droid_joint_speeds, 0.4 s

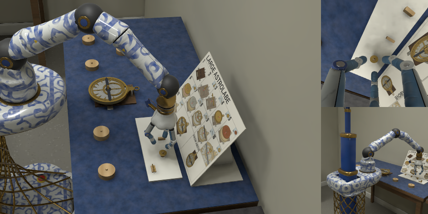R joints 17 51 -16 78 16 54 -37, 556 -253 79, -1 0 -100, 100 0 -1, 42, tips 0 -29 146, 25 15 147, -25 15 146. Torso joints 531. Base. Camera 265 -1357 1266, 18 72 -67, 98 -19 6

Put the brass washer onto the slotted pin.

[0.05, 0.11, 0.02, -0.09, 0.00, -0.02, -0.04, 0.70, 0.000, 0.000, 0.000, 0.000, 0.000, 0.000, 0.000, 0.000, 0.000, 0.000, 0.000, 0.000, 0.000]
